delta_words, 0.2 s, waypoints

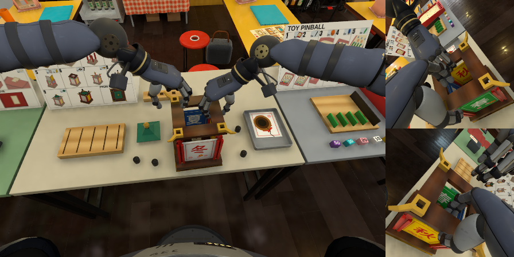R 74 464 373, 0 100 0, -99 0 -14, 33, tips 16 23 124, 23 71 125, 7 71 125, -10 43 56, -22 42 51. L -62 402 355, 0 100 0, -99 0 -14, 52, tips 15 -13 124, 23 -80 125, 6 -80 125, -10 -40 66, -22 -39 60. Base. Head 0 56. Camera 693, 0 83 56, 100 0 0

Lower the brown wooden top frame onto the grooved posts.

R up 1 near 1 tipaway 0 close 14t502527492i499484496m499486495r500500500l500500500 L right 1 near 1 tipaway 0i500500500m500500500r500500500l500500500 B500500500
